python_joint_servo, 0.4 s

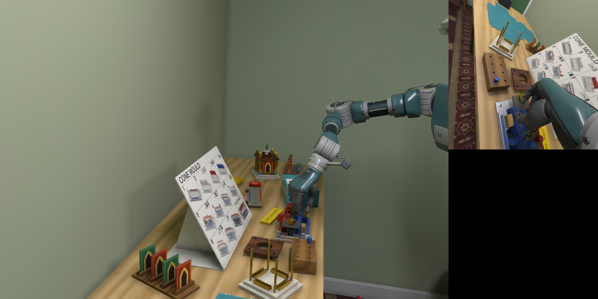R joints 74 31 -97 98 -134 50 -131, 558 30 106, 0 0 -100, 83 55 0, 11, tips 15 28 124, 15 65 125, 7 43 74, -9 40 66, -22 39 60. Torso joints 761. Base. Camera 878 1292 617, -4 -97 -24, -100 3 3
arm.servo_j([1.298, 0.541, -1.692, 1.714, -2.337, 0.867, -2.281])
arm.gripper.move(0.011)
arm.move_thumb(0.015, 0.028, 0.124)
arm.move_index(0.015, 0.065, 0.125)
arm.move_middle(0.007, 0.043, 0.074)
arm.move_ring(-0.009, 0.040, 0.066)
arm.move_little(-0.022, 0.039, 0.060)
torso.move(0.761)
base.move(0.000, 0.000, 0.000)

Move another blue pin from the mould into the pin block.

arm.servo_j([1.317, 0.738, -1.716, 1.773, -2.245, 0.756, -2.442])
arm.move_ring(-0.010, 0.040, 0.066)
arm.move_little(-0.021, 0.040, 0.060)
